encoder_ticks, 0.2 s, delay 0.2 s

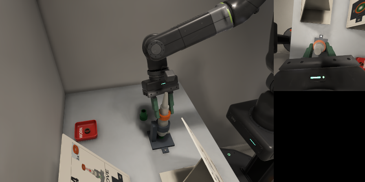R joints 7 34 79 25 75 66, 538 -27 147, -6 42 -91, 99 14 0, 43. Torso joints 482. Camera 752 417 652, -20 -74 -65, -97 26 0
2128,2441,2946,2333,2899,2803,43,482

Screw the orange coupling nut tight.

2122,2359,3072,2365,2666,3198,33,481
